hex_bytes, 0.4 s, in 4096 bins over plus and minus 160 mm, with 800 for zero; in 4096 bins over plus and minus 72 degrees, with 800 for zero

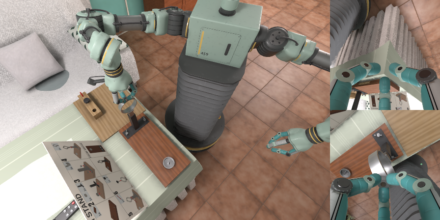R -164 577 391, 3 100 -1, 36 0 93, 11, tips 0 -15 145, 12 4 145, -12 5 145. L 466 744 242, -47 88 4, 55 33 -77, 16, tips 0 16 147, 14 -8 146, -14 -8 146. Base. Camera 1656, -1 87 50, 100 1 0

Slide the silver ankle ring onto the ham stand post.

8067F7885800800800FFF800800800800800800800800800800800800800800800E2C800800800800800800800800800800800800
